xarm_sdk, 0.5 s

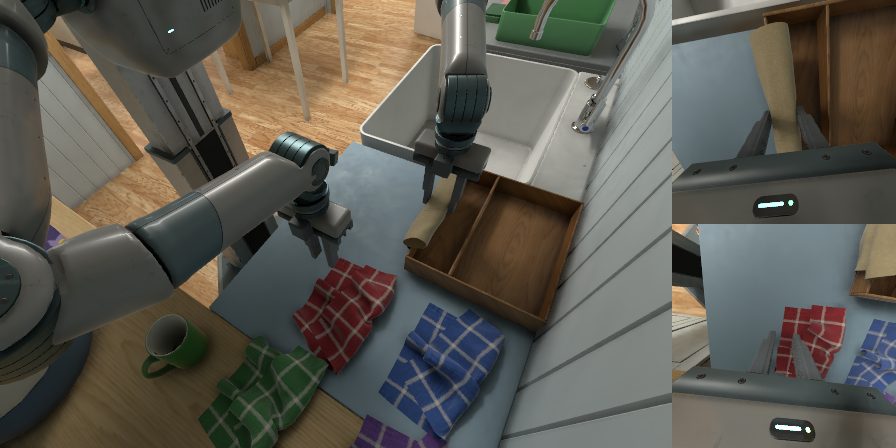R 460 -171 87, 0 0 -100, 100 -3 0, 31. L 609 72 73, 0 0 -100, 100 -4 0, 47. Base. Camera 713 -423 669, -38 46 -81, 85 52 -11
right.set_servo_cartesian([459.7, -171.4, 87.2, 179.9, -0.3, 88.1])
right.set_gripper_position(204)
left.set_servo_cartesian([608.6, 71.9, 72.5, -179.9, -0.1, 87.5])
left.set_gripper_position(312)
base.move(0.0, 0.0, 0.0)

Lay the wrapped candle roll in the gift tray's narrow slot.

right.set_servo_cartesian([459.6, -171.3, 87.2, 179.9, -0.3, 88.1])
left.set_servo_cartesian([642.8, 71.1, 72.1, -180.4, 0.0, 87.5])
left.set_gripper_position(293)
base.move(0.1, 0.0, 0.0)
